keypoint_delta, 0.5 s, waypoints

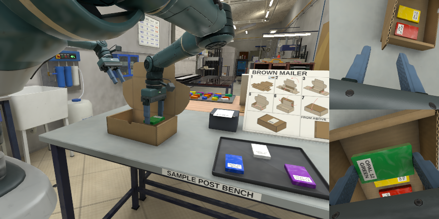R -41 217 708, -1 100 1, -51 0 -86, 83. L -224 92 915, 50 81 -31, -50 -2 -86, 42. Base. Camera 1157, 0 25 97, 100 0 0

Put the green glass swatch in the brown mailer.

R500560500495500492505500509 L500500500
